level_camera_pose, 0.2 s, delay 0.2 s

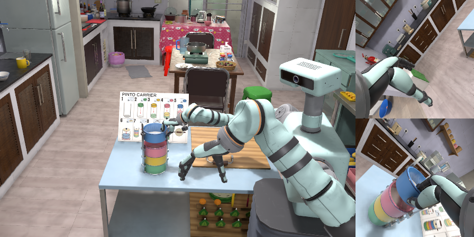R -40 773 1417, -24 97 9, -89 -26 37, 0, tips 14 32 104, 20 42 105, 6 42 105. L 76 468 653, 0 100 0, 99 0 -15, 81, tips 13 10 103, 18 -89 104, 3 -90 105. Base. Camera 988, 1 43 90, 100 -3 0
R490693604476597509411474537000t500500500i500500500m500500500 L519617413500600500599500485081t500500500i500500500m500500500 B500500500

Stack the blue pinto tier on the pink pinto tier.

R490701604475596509411473537000t502519491i497492497m498491494
